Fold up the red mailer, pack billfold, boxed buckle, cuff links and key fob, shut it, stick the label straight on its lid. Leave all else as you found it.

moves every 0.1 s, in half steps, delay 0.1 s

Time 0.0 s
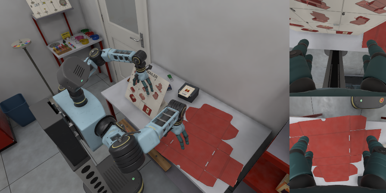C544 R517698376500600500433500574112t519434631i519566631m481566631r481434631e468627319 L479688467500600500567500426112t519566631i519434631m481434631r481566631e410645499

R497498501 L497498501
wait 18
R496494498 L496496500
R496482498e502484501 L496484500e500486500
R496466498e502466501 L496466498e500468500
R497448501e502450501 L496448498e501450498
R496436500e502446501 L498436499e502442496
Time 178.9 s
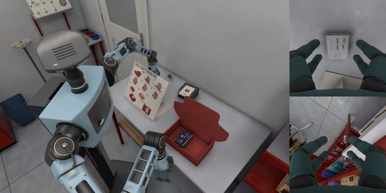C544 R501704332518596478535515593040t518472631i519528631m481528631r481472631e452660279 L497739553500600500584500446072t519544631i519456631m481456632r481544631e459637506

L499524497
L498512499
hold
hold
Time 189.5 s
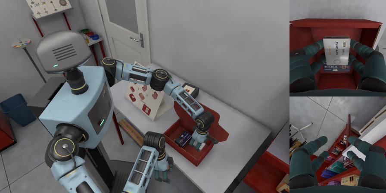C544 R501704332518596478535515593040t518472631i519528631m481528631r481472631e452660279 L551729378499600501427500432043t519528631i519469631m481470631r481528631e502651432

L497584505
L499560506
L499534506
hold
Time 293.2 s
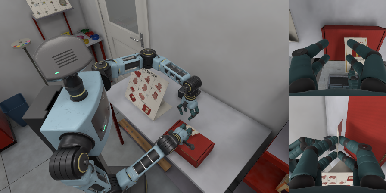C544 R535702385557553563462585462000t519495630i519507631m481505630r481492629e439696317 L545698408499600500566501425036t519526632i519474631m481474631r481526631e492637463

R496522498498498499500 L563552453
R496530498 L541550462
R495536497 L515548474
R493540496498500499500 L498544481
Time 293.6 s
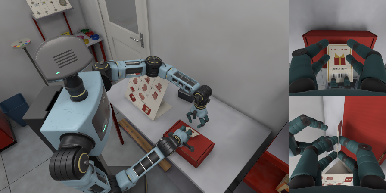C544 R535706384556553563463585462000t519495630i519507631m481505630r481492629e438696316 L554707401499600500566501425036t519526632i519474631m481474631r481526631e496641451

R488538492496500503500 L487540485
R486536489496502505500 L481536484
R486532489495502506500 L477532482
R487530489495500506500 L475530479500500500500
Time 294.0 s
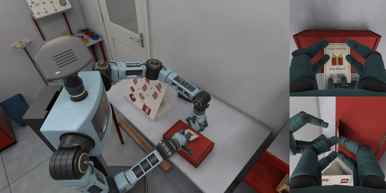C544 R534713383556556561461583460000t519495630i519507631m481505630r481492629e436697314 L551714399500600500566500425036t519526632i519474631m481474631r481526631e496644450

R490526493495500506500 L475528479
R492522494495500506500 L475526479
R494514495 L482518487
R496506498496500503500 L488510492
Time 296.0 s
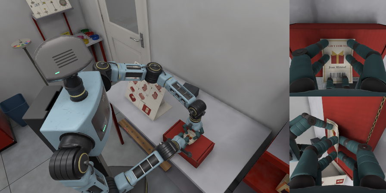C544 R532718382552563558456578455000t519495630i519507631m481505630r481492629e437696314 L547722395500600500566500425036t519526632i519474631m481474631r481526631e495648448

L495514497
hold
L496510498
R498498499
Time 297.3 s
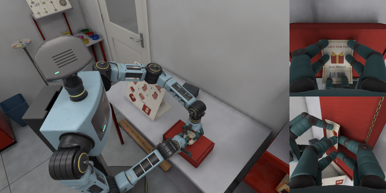C544 R532719382551564557454577455000t519494630i519508631m481507630r481492630e437696315 L547723394500600500566500425037t518526631i519474631m481474631r481525631e495648448

Rt500496500i500504500m500503500r500496500
Rt500490500i500510499m500510500r500490500 Lt501500500i500501500r500502501
Rt500490501i500510499m500510501r500491501
Ri500509499m500508501r500494501 Lt501499500
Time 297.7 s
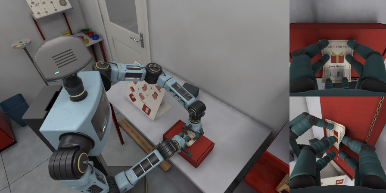C544 R532719382551564557454577455016t519485630i519517632m481514630r481484630e437696315 L547723394500600500566500425037t519526631i519474631m481474631r481526631e495648448

Rt500496501i500506499
Rm500502500
Ri500501498 Lt500499500
Ri500499499m500501500r500499500
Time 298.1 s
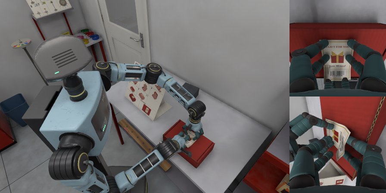C544 R532719382551564557455577455025t519482631i519523631m481518631r481482631e437696315 L547723394500600500566500425036t519526631i519474631m481474631r481526631e495648448

Ri500498499
R495496496496500503500 Lm500501500
R495494493492500507500i500497500
R489490490490500511500i500497500e509498509 Lt499499500r500502500
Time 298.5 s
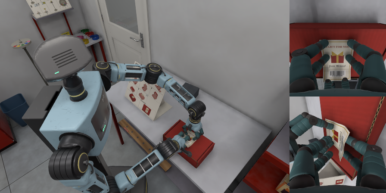C544 R532718382550565556454576454024t519482631i519521631m481518631r481481631e438696315 L546723394500600500566500425036t519526631i519474631m481474631r481526631e495648448

R484490483490500511500i500497500
R479490479491502509500
R477494478 Lr500501500
R476496477 Lr500499500
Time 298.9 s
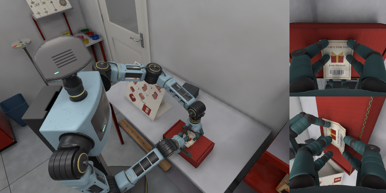C544 R529717379547571553449571451021t519482631i519519631m481518631r481481631e437696315 L547723394501600500566500425036t518526631i519474631m481475631r481527631e495648448

R473496469498500504500 Lm500499500
R474490452
R481482433499500506500
R488476419501500507500e490498457
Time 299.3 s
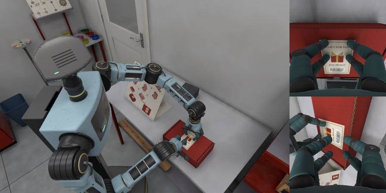C544 R525716372546572552448569450021t519482631i519519631m481518631r481481631e433697310 L547723394501600500566500425036t518526631i519474631m481474631r481526631e495648448

R493472410501500507500e493496454 Lt500501500
R495470409501498507500e496494454
R495470409501498507500e497492452
R497476425
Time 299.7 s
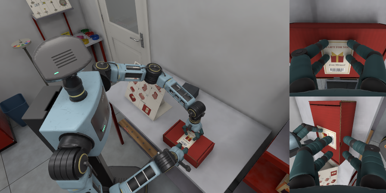C544 R523711357543573553446568450021t519482631i519519631m481518631r481481631e432696302 L546723394501600501566500425036t518526631i519474631m481474631r481526631e495648448

R497484452501500503500 Li500500501
hold
R500498496 Lt500501501
hold
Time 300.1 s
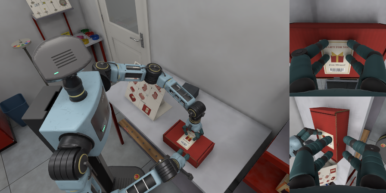C544 R523709350542574553445567451021t519482631i519519631m481518631r481481631e432695299 L546723394501600501566500425036t518526631i519474631m481474631r481526631e495648448

hold
hold
Lt501501501
R502500501
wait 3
R499502502 L499496502
L496484498
L484482488t500502500
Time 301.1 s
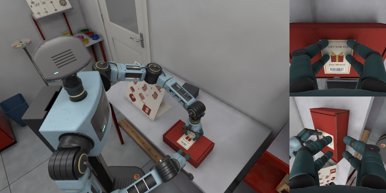C544 R524709351542574553445567451021t519482631i519519631m481518631r481481631e432695299 L546723394501600500566500425036t519526632i519474631m481474631r481526631e495648448

R497498501 L468486473t499500500
L464504474
L474520481
L486522491
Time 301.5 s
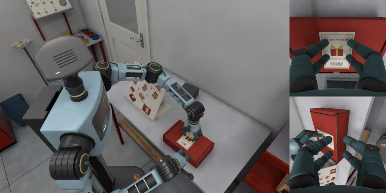C544 R524709351542574553445567451021t519482631i519519631m481518631r481481631e432695299 L542722391500600500566500425036t518526632i519474632m481474631r481526631e495648448

hold
Lt500500499
Li500500499
L498494499
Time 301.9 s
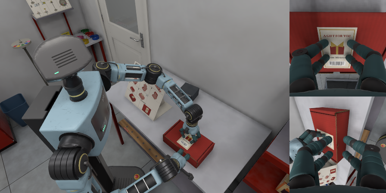C544 R524709351542574553445567451021t519482631i519519631m481518631r481481631e432695299 L542723390501600501566500425036t518526631i519474631m481474631r481526631e495648447

L496482498
L486480491
L476486481
L474506481
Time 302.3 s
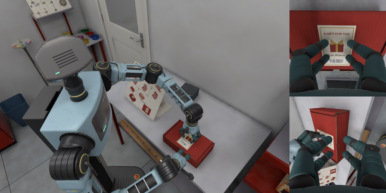C544 R524709351542574553445567451021t519482631i519519631m481518631r481481631e432695299 L540721388500600500566500425036t518526631i519474631m481474631r481526631e495648448

L480522486
L489524495
hold
hold
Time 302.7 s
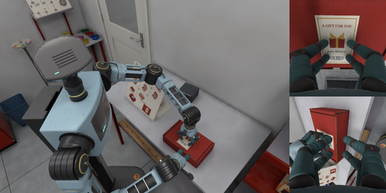C544 R524709351542574553445567451021t519482631i519519631m481518631r481481631e432695299 L538724387500600500566500425036t518526630i519474630m481474631r481526631e495649447

L497504501t500500501i500500501
L497492501
L496482498
L486478489i500500501
L476486481
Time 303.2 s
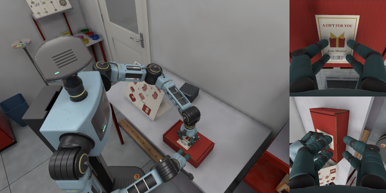C544 R524709351542574553445567451021t519482631i519519631m481518631r481481631e432695299 L538722386500600500566500425036t518526631i519474631m481474631r481526631e495648448

L474506481i500501500e503498490
L480524486
L490522493
L495514497
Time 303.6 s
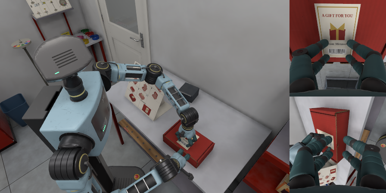C544 R524709351542574553445567451021t519482631i519519631m481518631r481481631e432695299 L534723383500600500566500425036t518526631i519474632m481474631r481526631e496648446

hold
Lt500501500
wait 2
L498492499t500488500i500512500m500512500r500488500
L498480499t500490497i500516495m500516495r500484495
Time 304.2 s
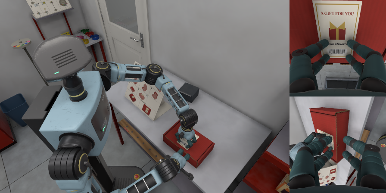C544 R524709351542574553445567451021t519482631i519519631m481518631r481481631e432695299 L534724383501600501566500425036t519526631i519474631m481474631r481526631e496648446

L501476503t500479492i500531486m500531486r500469486
L502478505t500473486i500539475m500539475r500461475
L503486508t500502503i500496504m500496504r500504504
L505492509t500505504i500493506m500496504r500504504
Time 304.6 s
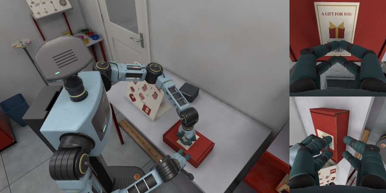C544 R524709351542574553445567451021t519482631i519519631m481518631r481481631e432695299 L535721384500600500566500425000t519508626i519498623m481495625r481505625e496647447

L507500508t500494499i500508498m500512496r500488496
L506506505t500499500i500499501m500500501r500499500
L503518504t500503502i500492503m500493503r500507503
L499520502i500490504
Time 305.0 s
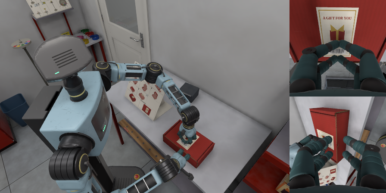C544 R524709351542574553445567451021t519482631i519519631m481518631r481481631e432695299 L536721385500600500566500425000t519510629i519495627m481493628r481507628e496647447

hold
L497506501
hold
hold
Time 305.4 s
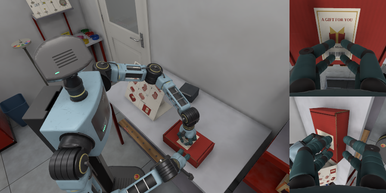C544 R524709351542574553445567451021t519482631i519519631m481518631r481481631e432695299 L536723385500600500566500425011t519513631i519487631m481487631r481513631e496648447

R497498501 L498504504
R496498503 L500508504
L500508504
Lt500501500
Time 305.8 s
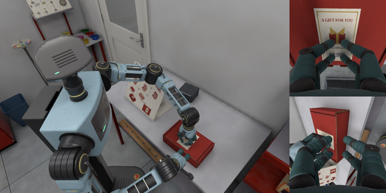C544 R523709351542574553445567451021t519482631i519519631m481518631r481481631e432695299 L536724385500600500566500425011t519513631i519486631m481487631r481513631e496648447

hold
L498504504
L498492504t500501501i500499501
L504482506
L523478522
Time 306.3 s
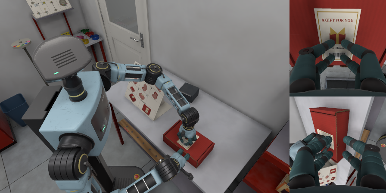C544 R523709351542574553445567451021t519482631i519519631m481518631r481481631e432695299 L536723385500600500566500425012t519514631i519486631m481487631r481513631e496648447

L541486540
L541504540
L530520530
L514522513
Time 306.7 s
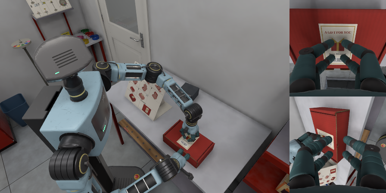C544 R523709351542574553445567451021t519482631i519519631m481518631r481481631e432695299 L542722391500600500566500425013t519515632i519486631m481487631r481513631e496647448

hold
hold
L500506504
L500492504
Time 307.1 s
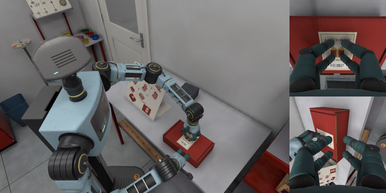C544 R523709351542573553445567451021t519482631i519519631m481518631r481481631e432695299 L543723391500600500566500425012t518514631i519486631m481487631r481513631e496648448

L500478504i500501500
L499476502
L496480500
hold
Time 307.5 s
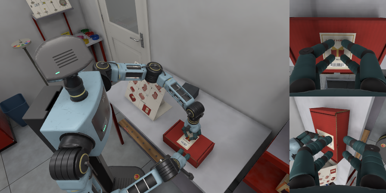C544 R524709351542574553445567451021t519482631i519519631m481518631r481481631e432695299 L544721392500600500566500425012t518514632i519486631m481487631r481513631e496646449

hold
hold
hold
hold
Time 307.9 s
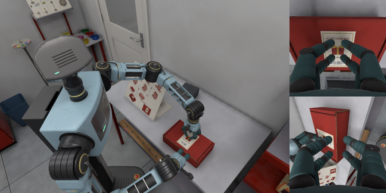C544 R523709351542574553445567451021t519482631i519519631m481518631r481481631e432695299 L544720392500600500566500425012t518514632i519486631m481487631r481513631e496646449

hold
R496498500
hold
hold
hold
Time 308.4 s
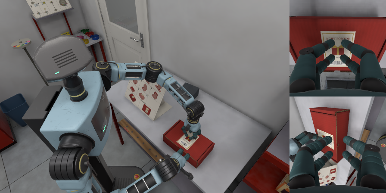C544 R523709351542574553445567451021t519482631i519519631m481518631r481481631e432695299 L543720392500600500566500425012t518514632i519486631m481487631r481513631e496646449

R499488488499500502500t500494500i500506500m500506500r500494500 L488466503t500505499i500494499m500494500r500506500
R498478477498500504500t500483500i500517500m500517500r500483500 L477434506t500517499i500482499m500482500r500518500
R499470466 L458412513t500520500i500479500m500479500r500521500
R498470463496500503500 L445410518
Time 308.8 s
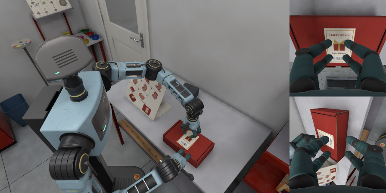C544 R523707348541574553444566450046t519468631i519530631m481530631r481470631e433695297 L541712393501600500566500425039t518528631i519473631m481473631r481527631e495643453

R499468462496500503500i500505500r500495500 L428418520
R500470464 L416428526
R499480475 L406438528
R500490487499500502500 L402442528
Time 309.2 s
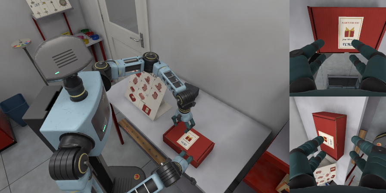C544 R523702342540576552443565449054t519465631i519535631m481535631r481465631e435693294 L528699396501600500566499425054t518535631i519465631m481465631r481535631e492637464

L399442529
R498498499 L399444529
L399444529
L399444529
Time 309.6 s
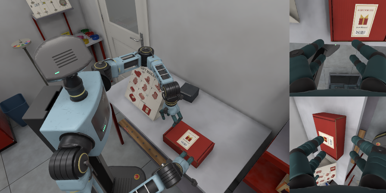C544 R523701341540576551443564449054t519465631i519535631m481535631r481465631e435693294 L512690401501600500566499425054t518535631i519465631m481465631r481535631e486634474

L397444528
Re502500501 L403448526e468474538
L430464519
L462480510
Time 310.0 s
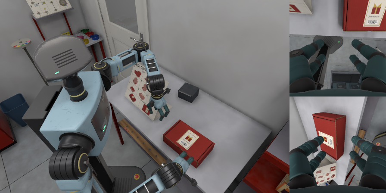C544 R523701341540576551443564449054t519465631i519535631m481535631r481465631e435693294 L496681405501600500566499425054t518535631i519465631m481465631r481535631e481630480

hold
hold
hold
hold
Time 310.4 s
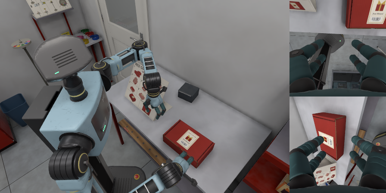C544 R524702341540576551442564449054t519465631i519535631m481535631r481465631e435693294 L495681406500600500566500425054t518535631i519465631m481465631r481535631e480630481

hold
hold
hold
hold
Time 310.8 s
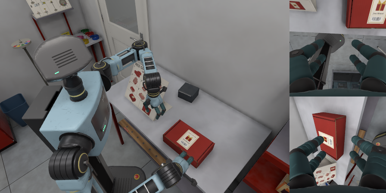C544 R523702341540576551443564449054t519465631i519535631m481535631r481465631e435693294 L495681406500600500566500425054t518535631i519465631m481465631r481535631e480630481

hold
hold
L497498501
